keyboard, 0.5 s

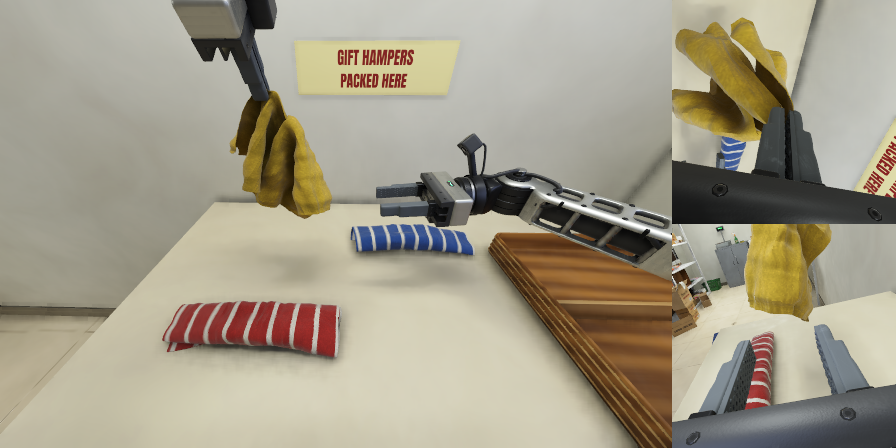R 86 196 345, -100 9 3, 3 0 100, 51. L -106 27 361, 2 82 57, 2 -57 82, 2. Base. Head 0 36. Camera 423, 0 58 81, 100 0 0

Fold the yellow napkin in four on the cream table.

R> a38 f24 w14 j2 x12 L> x2
